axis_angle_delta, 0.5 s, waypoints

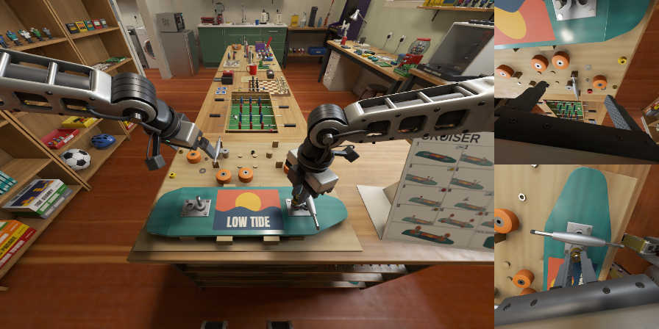R 370 -137 104, 0 0 -100, -92 -39 0, 16. L 479 151 170, 45 -15 -88, 31 95 0, 110. Base. Head 0 45. Camera 121 0 469, 71 0 -71, 0 -100 0

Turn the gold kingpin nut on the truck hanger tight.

right position: 0.1 -0.1 0.0; rotation: -0.03 -0.01 -1.00 15.1; gripper: 0.0
left position: 0.0 0.0 0.0
base: 0.0 0.0 0.0
head: -0.1 -0.1
